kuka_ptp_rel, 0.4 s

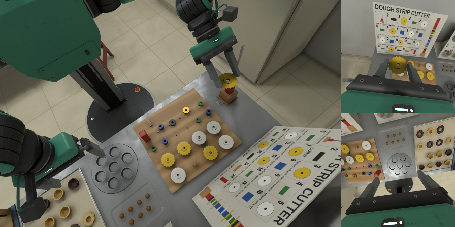R joints 106 27 -88 89 -76 99 -116, 603 -92 1047, 0 0 -100, 0 -100 0, 110. L joints 95 72 -82 120 61 -67 -129, 628 357 1033, 75 -3 -67, -4 -100 0, 52. Torso joints 532. Camera 816 95 1457, -42 15 -90, 57 81 -13

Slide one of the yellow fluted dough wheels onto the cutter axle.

R: PTP_REL {A1 -0.03, A2 -0.02, A3 -0.01, A4 -0.09, A5 -0.01, A6 0.00, A7 -0.08}
L: PTP_REL {A1 3.23, A2 10.09, A3 4.89, A4 -1.34, A5 11.27, A6 -1.18, A7 -13.48}
L: GRIP(42.4)
